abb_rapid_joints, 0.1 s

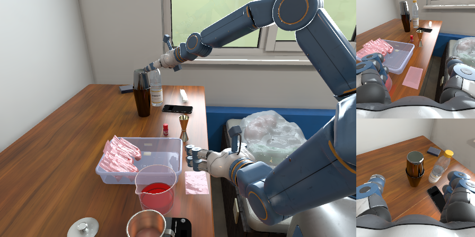R joints 6 28 -33 82 23 -1 66, 607 -582 1022, 73 -51 -46, -57 -82 0, 110, tips 0 -67 116, 16 66 117, -15 66 117. L joints -11 39 12 134 136 47 -99, 403 -147 919, 38 -89 -24, -92 -39 0, 111, tips 0 67 116, 15 -66 117, -15 -66 117. Torso joints 57. Camera 457 319 1260, 8 -88 -47, -100 -8 -1
T_ROB_R: MoveAbsJ [6.4,28.5,-33.3,82.3,23.2,-1.3,65.9], vmax, fine, tool0;
T_ROB_R: g_MoveTo 110.4;
T_ROB_R: Set_thumb [0.0,-67.2,115.8];
T_ROB_R: Set_index [15.7,65.8,117.2];
T_ROB_R: Set_middle [-15.5,65.7,117.4];
T_ROB_L: MoveAbsJ [-10.7,39.0,11.7,134.0,136.0,47.2,-99.2], vmax, fine, tool0;
T_ROB_L: g_MoveTo 110.5;
T_ROB_L: Set_thumb [0.0,67.3,115.7];
T_ROB_L: Set_index [14.9,-65.9,117.3];
T_ROB_L: Set_middle [-14.8,-65.8,117.2];
Set_torso [56.9];

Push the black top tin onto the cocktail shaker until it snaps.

Stop;
